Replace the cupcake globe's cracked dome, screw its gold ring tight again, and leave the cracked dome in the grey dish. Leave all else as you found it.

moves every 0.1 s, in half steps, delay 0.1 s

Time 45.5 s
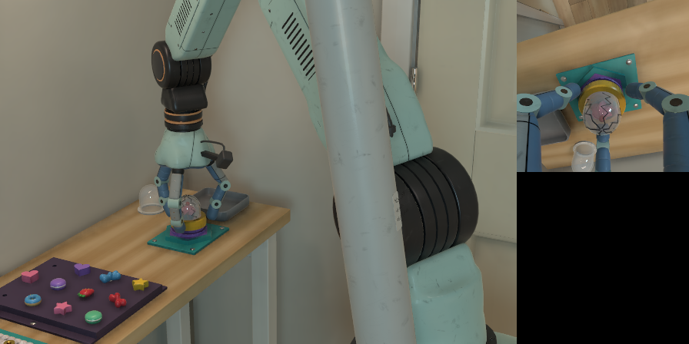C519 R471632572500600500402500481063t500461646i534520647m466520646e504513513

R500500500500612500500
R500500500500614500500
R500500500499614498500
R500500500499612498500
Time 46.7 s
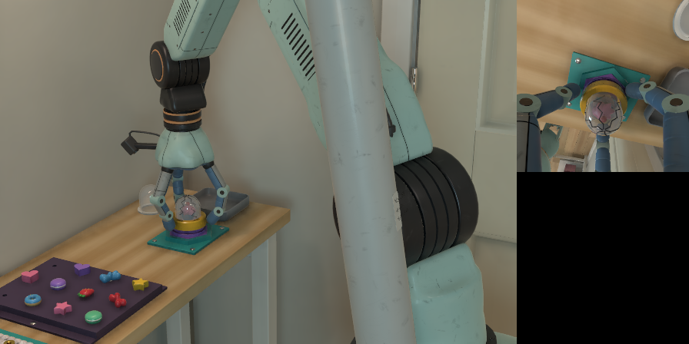C519 R471632572500600500574500568063t500461646i534520647m466520646e504513513

R500500500500592500500t500504500i496497500m504498500
R500500500500554500500
R500500500500524500500t500504500i496497500m504498500
Rt500504500i499500500m504498500
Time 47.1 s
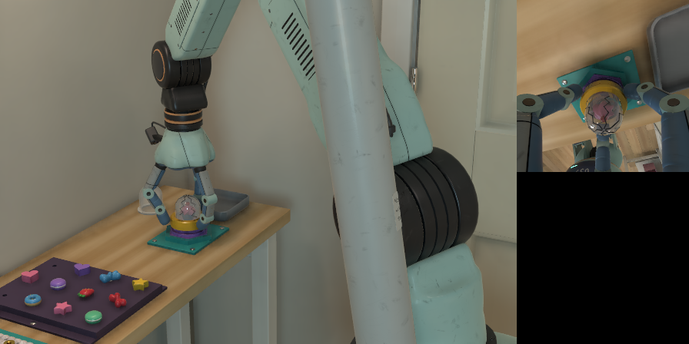C519 R471632572500600500598501517056t500464646i532518647m469518646e504513513

R500500500500502500500t500504499i494497498m505497499
Rt500513496i481490493m517490494
Rt500521492i471484487m527484488
R500500500500474500500m527484487
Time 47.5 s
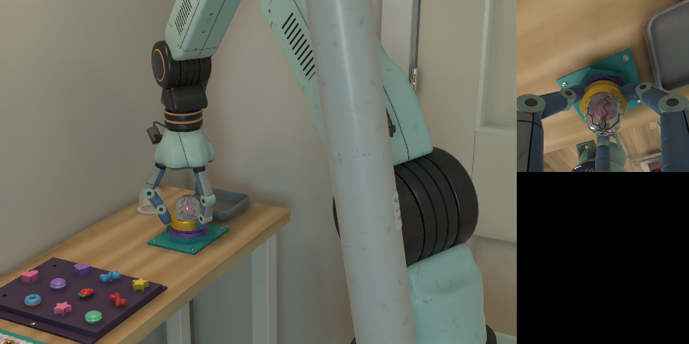C519 R471632572500600500599501515052t500467646i530516646m471517646e504513513

R500500500500426500500t500519493i474486489m525486489
R500500500500394500500t500518494i475487490m524488490
R500498500500386500500t500517494i477488490m523488490
R500498500500384500500i478488491m523489491
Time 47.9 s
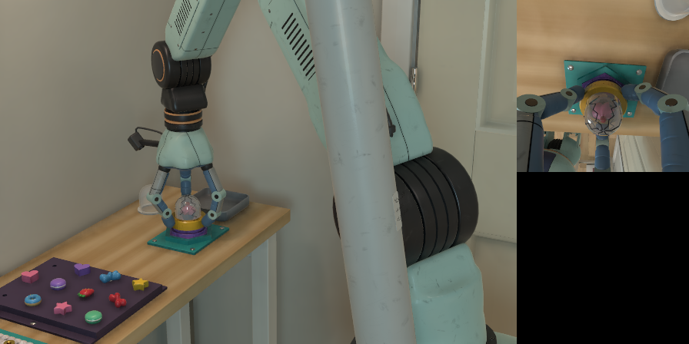C519 R471632572500600500574500567051t500467646i530516646m470516646e504513513

R500500500500384500500t500516495m522489491
R500498500500384500500
R500498500500384500500m522490491
R500500500498382501500
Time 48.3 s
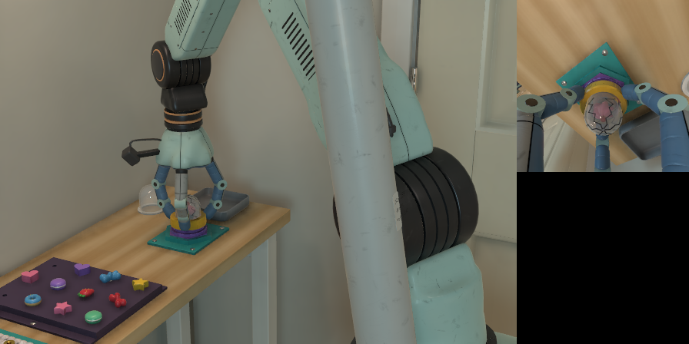C519 R472632572500600500496500600051t500467646i530516646m470516646e504513513

R500500500498384501500t500515495i479488492
R500498500500386500500
R500498500500386500500
R497500499500384500500
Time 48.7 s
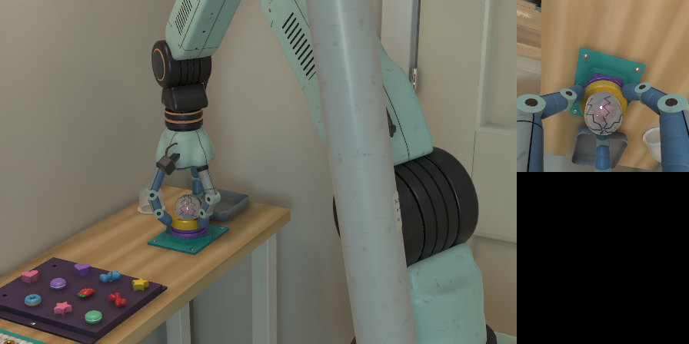C519 R472632572500600500421500561051t500467646i530516646m470517646e504513513

R499500498500382500500
R499498498500384500500
R500500500499386498500
R500500500499386498500
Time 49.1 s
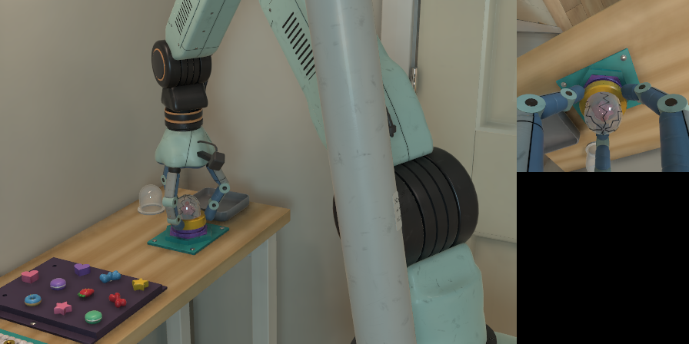C519 R472631572500600501403500478051t500467646i530516646m470517646e504513512

R499500498498382501500i479489492m522491492
R499498498498384501500
R499498498500384500500
R499498498500384500500
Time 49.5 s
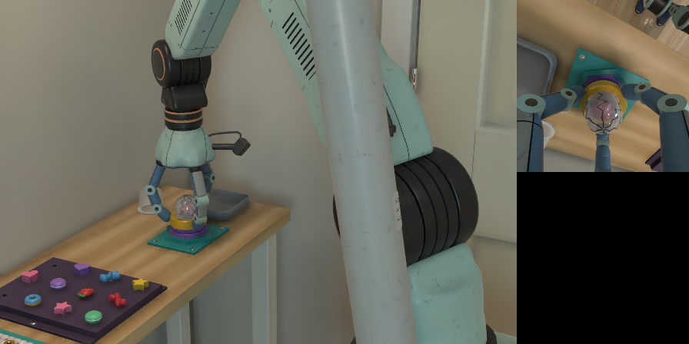C519 R472631572500600500455500411051t500467646i530516646m471517646e504513513

R499494498498384501500
R500494500500410500500
R500498500500456500500
hold
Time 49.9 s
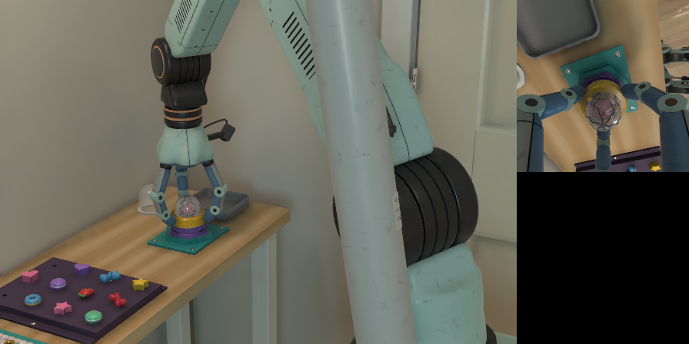C519 R471630572500600500526500403051t500467646i531516646m471518646e505513512

R500500500
hold
R500494500500500500500i478491492m520489492
R500486500500498500500
R500470500500496500500
